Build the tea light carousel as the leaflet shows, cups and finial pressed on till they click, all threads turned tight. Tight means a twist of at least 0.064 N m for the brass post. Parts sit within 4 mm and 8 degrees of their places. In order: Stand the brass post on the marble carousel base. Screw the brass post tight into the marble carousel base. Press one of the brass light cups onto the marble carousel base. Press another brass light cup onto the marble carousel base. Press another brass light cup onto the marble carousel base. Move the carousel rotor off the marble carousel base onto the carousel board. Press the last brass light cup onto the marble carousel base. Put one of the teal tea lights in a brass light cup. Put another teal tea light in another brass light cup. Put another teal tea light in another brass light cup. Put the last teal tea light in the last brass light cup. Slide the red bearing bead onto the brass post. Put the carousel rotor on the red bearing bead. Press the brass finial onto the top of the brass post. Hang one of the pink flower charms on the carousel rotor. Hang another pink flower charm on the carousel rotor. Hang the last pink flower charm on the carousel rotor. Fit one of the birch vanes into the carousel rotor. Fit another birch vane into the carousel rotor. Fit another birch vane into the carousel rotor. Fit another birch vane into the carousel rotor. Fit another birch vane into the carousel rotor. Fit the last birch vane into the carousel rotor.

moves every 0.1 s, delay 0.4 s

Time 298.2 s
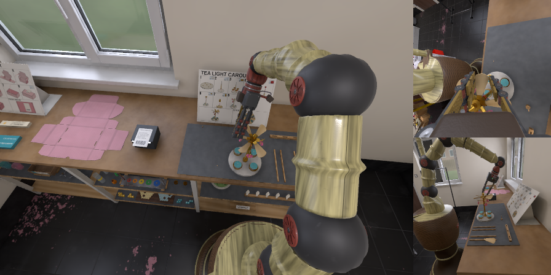C555 R530660366477585454493546588036e545551304

hold
R500500498500497497500
R500501497500494494500
R499502496500493492500
R500501497500495494500
R501500498500497496500
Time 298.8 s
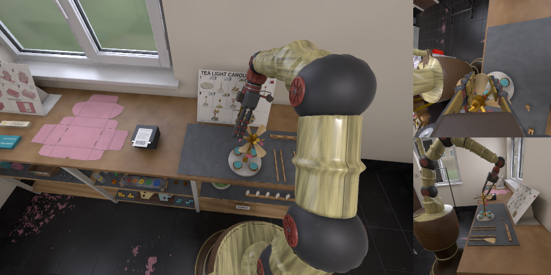C555 R529660366477586454493546588036e545551304

R501500498500498498510
R502499498500499499509
hold
R502499499
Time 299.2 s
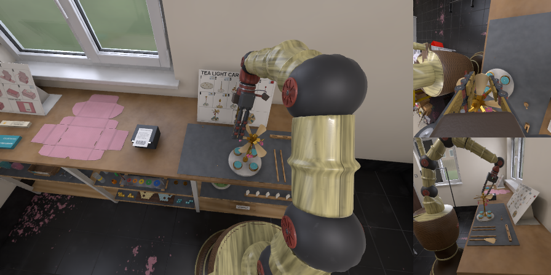C555 R529661365488587452491547588036e542552305

hold
hold
R500497499
R500490502
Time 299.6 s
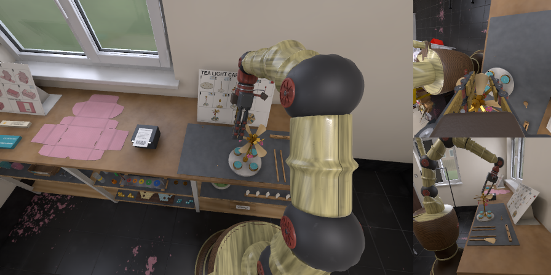C555 R529661365490587452490547588038e542552305

R502480506
R509465509501503499500
R519456509502508497500
R536454503504516494500
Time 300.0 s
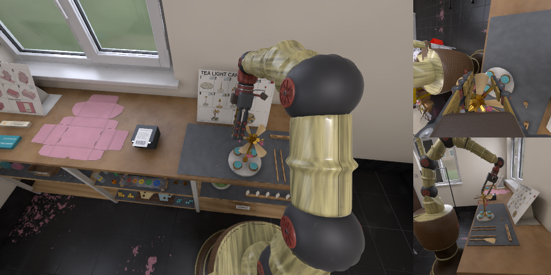C555 R529661365490587452490547587045e541552305

R551463495505522491489
R562484491505527490500
R565507491505529490500
R562529492504528491500
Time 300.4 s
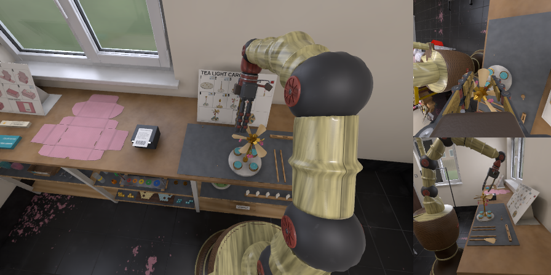C555 R532649368490588454495546589045e543549302

R558538494504526491500
R554544493503525492500
R554545493504525493500
R554546492504525494500
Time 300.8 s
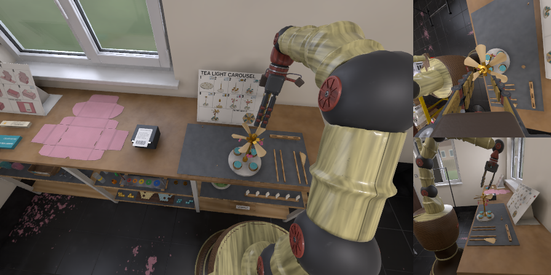C555 R554642367486592464532538587045e551544293

R554545492504525495500
R553545492504526495500
R553545493504526496500
R553545493504526497500
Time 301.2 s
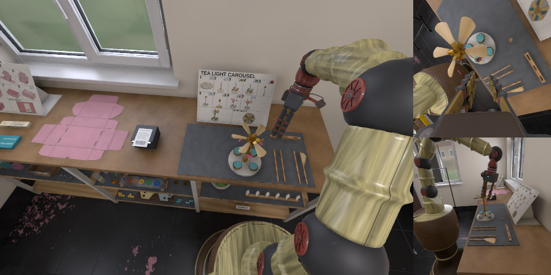C555 R576659365484595474564530571034e559546292

R553546493503525497500
R552544493503525498500
R547542493503524498500
R536539494503521499500
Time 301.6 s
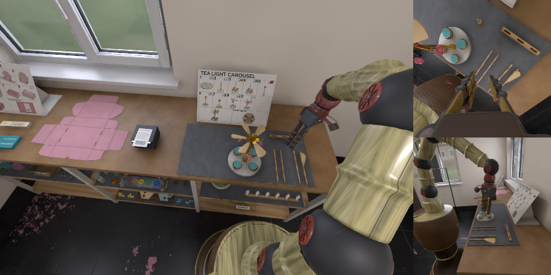C555 R597677362481597485586524545034e570551295

R524534496502517499500
R511525498502512499500
R503517499501507499500
R498507499501503499500
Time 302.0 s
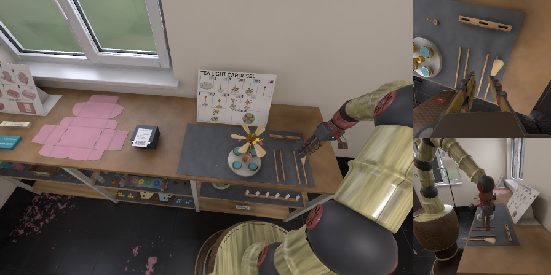C555 R618695360479598495597521513034e584560298

R498502499
hold
hold
hold
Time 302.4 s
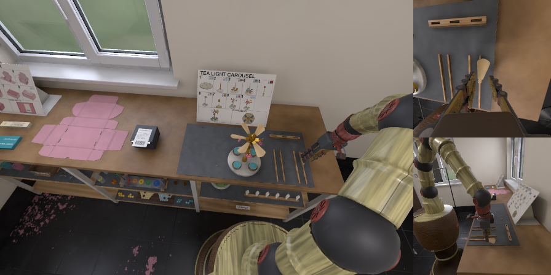C555 R624706359479598501598521496034e590565300

hold
R498498499
R497498499
hold
hold
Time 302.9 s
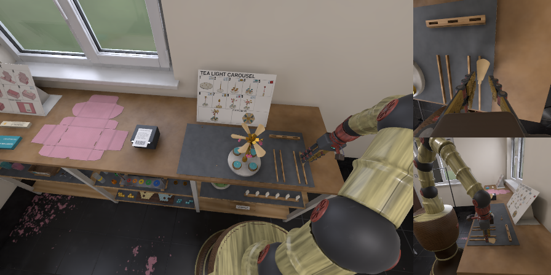C555 R624707359479598501598521495034e590565300

hold
R498503502500501500504
R497507504500502500500
R497510504
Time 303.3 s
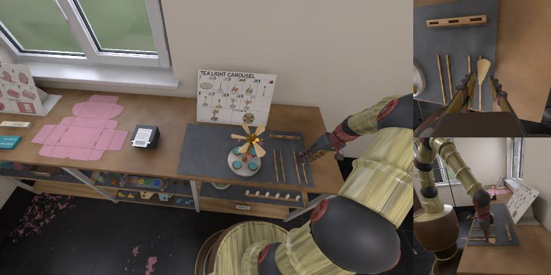C555 R623707359480598501598521495034e590565300

R498509502
R498507500
R499505499500500500462
hold
R499500499
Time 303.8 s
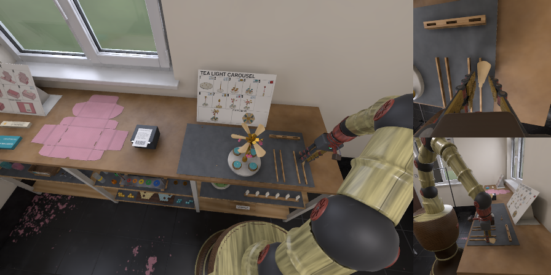C555 R623710360479598502598521494035e590567302

hold
hold
hold
hold
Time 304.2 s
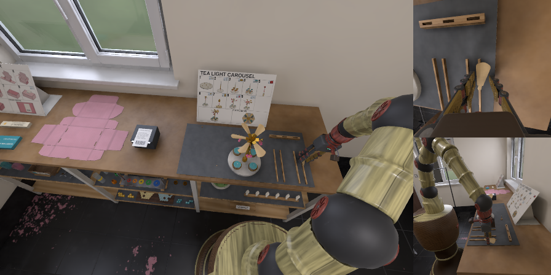C555 R623712361479598501598521494038e591569303

hold
R498498499
R497492500500500499500
R494485505500500497500
